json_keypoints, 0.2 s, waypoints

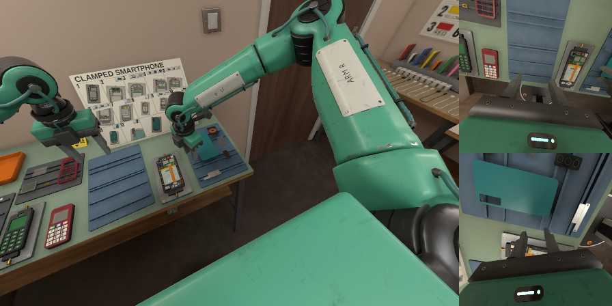R 580 -92 61, 4 0 -100, -92 -38 -4, 36. L 574 169 193, 0 0 -100, 0 -100 0, 58. Base. Camera 127 -34 552, 60 -29 -75, -44 -90 0
{"right": {"points": [574.3, -91.4, 180.7, 605.4, -81.3, 61.9, 553.7, -102.5, 59.7]}, "left": {"points": [574.2, 169.2, 312.9, 574.3, 129.9, 193.0, 574.6, 208.1, 192.9]}, "base": [0.0, 0.0, 0.000]}

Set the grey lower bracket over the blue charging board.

{"right": {"points": [583.9, -123.4, 180.7, 618.9, -125.7, 62.6, 563.1, -123.1, 59.3]}, "left": {"points": [574.1, 169.3, 313.1, 574.3, 130.0, 193.2, 574.6, 208.2, 193.1]}}
